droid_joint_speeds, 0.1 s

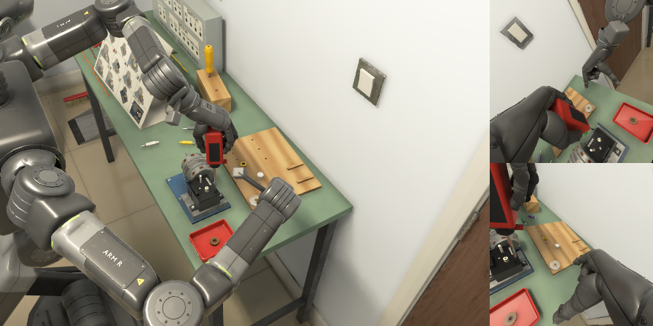R joints 62 68 -61 97 102 -57 -5, 480 -291 130, -17 29 -94, 86 50 0, 70, tips 15 -12 123, 15 102 125, 6 44 74, -10 40 66, -21 39 60. L joints 108 1 -92 98 70 -75 77, 418 -156 244, -1 -2 -100, -91 42 0, 36, tips 14 -20 124, 20 -70 125, 4 -71 125, -13 -68 121, -27 -67 109. Torso joints 286. Base. Camera 77 -841 992, 37 59 -72, 86 -51 3

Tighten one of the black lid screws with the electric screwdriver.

[0.00, 0.00, 0.00, 0.00, 0.00, 0.00, 0.00, 0.27, 0.000, 0.000, 0.000, 0.000, 0.000, 0.000, 0.000, 0.000, 0.000, 0.000, 0.000, 0.000, 0.000, 0.000, 0.000, 0.00, 0.00, 0.00, 0.00, 0.00, 0.00, 0.00, 0.79, 0.000, 0.000, 0.000, 0.000, 0.000, 0.000, 0.000, 0.000, 0.000, 0.000, 0.000, 0.000, 0.000, 0.000, 0.000, 0.000, 0.000, 0.000, 0.00]
